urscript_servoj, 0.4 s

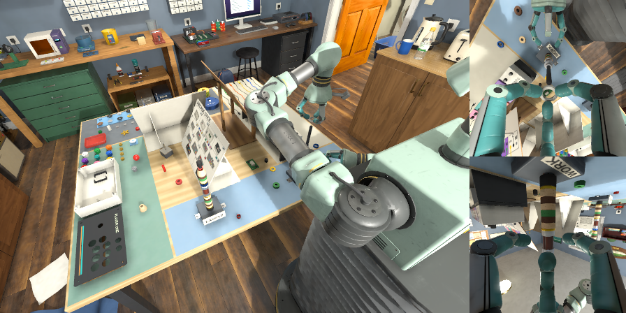R joints 2 47 -40 128 10 -18 -25, 417 -95 148, 69 70 -18, -55 67 49, 47, tips 0 -38 138, 31 18 147, 18 -11 95. L joints 96 4 -75 88 144 -133 120, 462 -51 341, 0 0 -100, -97 25 0, 23, tips 0 21 132, 16 -9 133, -17 -10 132. Torso joints 414. Base. Camera -75 504 857, 66 -27 -70, -42 -91 -5
servoj([0.0293, 0.8267, -0.7048, 2.2418, 0.1793, -0.3223, -0.4389]) # right
rq_move(171) # right
set_thumb([0.000, -0.038, 0.138]) # right
set_index([0.031, 0.018, 0.147]) # right
set_middle([0.018, -0.011, 0.095]) # right
servoj([1.6708, 0.0743, -1.3096, 1.5318, 2.5181, -2.3276, 2.0877]) # left
rq_move(214) # left
set_thumb([0.000, 0.021, 0.132]) # left
set_index([0.016, -0.009, 0.133]) # left
set_middle([-0.017, -0.010, 0.132]) # left
set_torso([0.414])
set_base([0.000, 0.000, 0.0000])

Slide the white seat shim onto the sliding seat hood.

servoj([0.0439, 0.8133, -0.7159, 2.2353, 0.1826, -0.3337, -0.4397]) # right
rq_move(172) # right
set_thumb([0.000, -0.038, 0.139]) # right
set_middle([0.017, -0.011, 0.095]) # right
servoj([1.6696, 0.0781, -1.3099, 1.5347, 2.5174, -2.3271, 2.0863]) # left
rq_move(240) # left
set_thumb([0.000, 0.016, 0.130]) # left
set_index([0.009, -0.007, 0.130]) # left
set_middle([-0.010, -0.006, 0.128]) # left
set_base([0.000, 0.000, 0.0002])
